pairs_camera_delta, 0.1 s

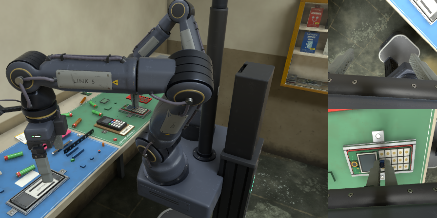R -144 -23 1344, -1 87 49, 89 23 -40, 8. L -263 120 637, 0 87 49, -13 -49 86, 110. Base. Camera 1535, 1 -87 -49

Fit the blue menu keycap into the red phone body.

R: position x=+1 y=+6 z=+4 rotation rx=+0.0 ry=-0.3 rz=-0.3 grip=-2 | L: position x=+0 y=+0 z=+0
